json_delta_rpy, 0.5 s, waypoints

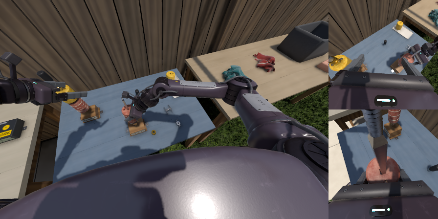R 448 132 198, 15 65 -74, 98 -22 1, 68. L 481 297 402, 59 -42 -69, -58 -81 0, 110. Base. Camera 122 -10 741, 50 -10 -86, -19 -98 0

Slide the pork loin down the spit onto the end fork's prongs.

{"right": {"position": {"x": -2.8, "y": 3.5, "z": 4.0}, "rotation": {"roll": 7.5, "pitch": -1.8, "yaw": -0.1}, "grip": 0.60}, "left": {"position": {"x": -0.5, "y": -0.2, "z": 0.1}, "rotation": {"roll": 0.0, "pitch": -0.1, "yaw": 0.0}}}
